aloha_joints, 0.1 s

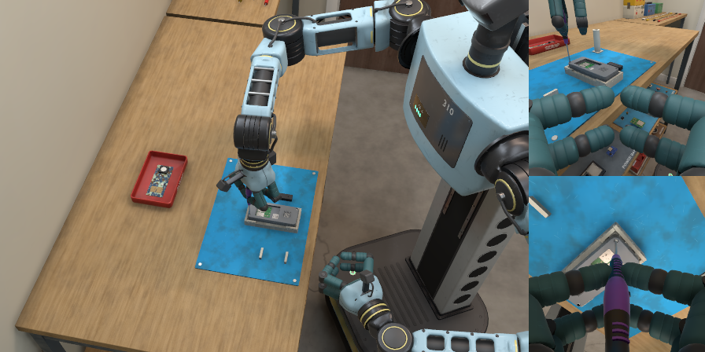R joints 81 22 -82 88 -98 95 -45, 485 -55 77, -2 -2 -100, 34 -94 1, 3, tips 18 -10 107, 19 9 107, -19 5 109, -19 -4 109. L joints -8 63 -18 112 145 -55 -10, 375 142 76, 11 -99 -12, -99 -11 0, 3, tips 19 10 109, 19 -10 109, -19 -10 109, -19 10 109. Torso joints 653. Base. Camera 707 680 1135, -19 -59 -79, -95 31 0
[-0.143, 1.099, -0.313, 1.950, 2.527, -0.956, -0.182, 0.03, 0.019, 0.010, 0.109, 0.019, -0.010, 0.109, -0.019, -0.010, 0.109, -0.019, 0.010, 0.109, 1.413, 0.390, -1.432, 1.531, -1.711, 1.663, -0.792, 0.03, 0.018, -0.010, 0.107, 0.019, 0.009, 0.107, -0.019, 0.005, 0.109, -0.019, -0.004, 0.109, 0.653, 0.000, 0.000, 0.000]

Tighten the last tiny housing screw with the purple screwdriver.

[-0.141, 1.098, -0.313, 1.949, 2.527, -0.957, -0.181, 0.03, 0.019, 0.010, 0.109, 0.019, -0.010, 0.109, -0.019, -0.010, 0.109, -0.019, 0.010, 0.109, 1.405, 0.378, -1.425, 1.520, -1.715, 1.665, -0.575, 0.00, 0.018, 0.000, 0.100, 0.028, -0.006, 0.093, -0.019, -0.013, 0.092, -0.019, 0.014, 0.092, 0.652, 0.000, 0.000, 0.000]
